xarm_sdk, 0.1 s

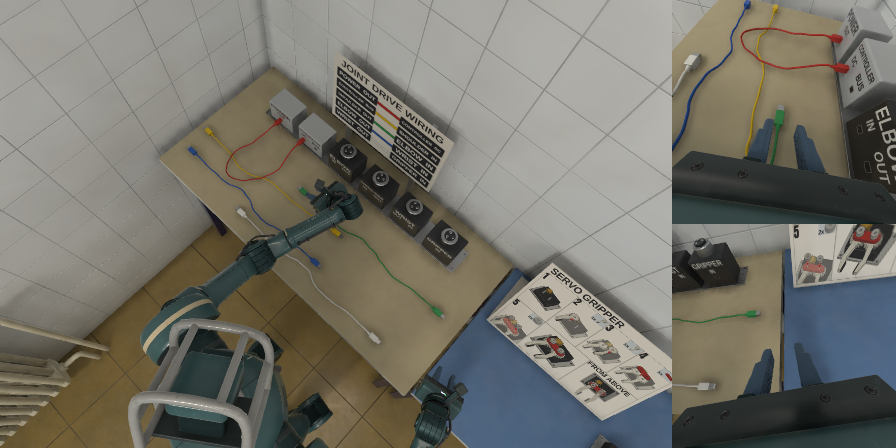R 484 -300 930, 68 18 -71, 25 -97 0, 30. L 591 368 863, -4 74 -67, 100 4 -2, 30. Base. Camera 184 -126 2262, 26 24 -93, 74 -67 3
right.set_servo_cartesian([483.5, -300.1, 930.2, 179.8, -44.6, 14.8])
right.set_gripper_position(229)
left.set_servo_cartesian([591.3, 368.0, 862.6, -178.6, -47.8, 91.4])
left.set_gripper_position(230)
base.move(0.0, 0.0, 0.0)

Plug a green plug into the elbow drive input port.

right.set_servo_cartesian([483.2, -299.9, 930.6, 179.8, -44.6, 14.8])
left.set_servo_cartesian([592.7, 365.5, 861.3, -178.9, -47.8, 94.2])
base.move(0.0, 0.1, 0.0)
